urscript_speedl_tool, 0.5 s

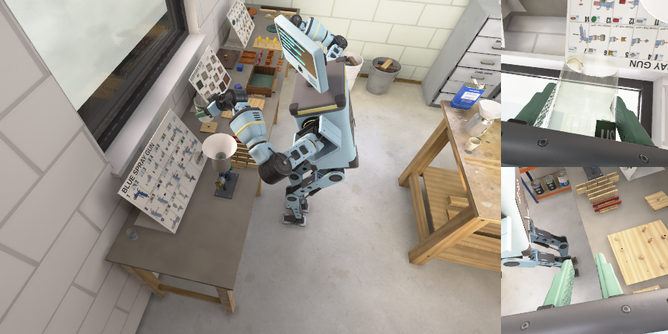R 221 914 1541, -23 67 -70, -95 -1 31, 30. L -198 796 922, -70 60 38, -48 0 -88, 74. Base. Camera 2079, 0 79 61, 100 -1 0

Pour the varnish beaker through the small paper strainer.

speedl(in_tool([0.000, 0.000, 0.000, 0.00, 0.00, 0.00]), a=5) # right
rq_move(186) # right
speedl(in_tool([0.000, 0.000, 0.000, 0.00, 0.00, 0.00]), a=5) # left
rq_move(98) # left
set_base([0.032, -0.128, 0.004])
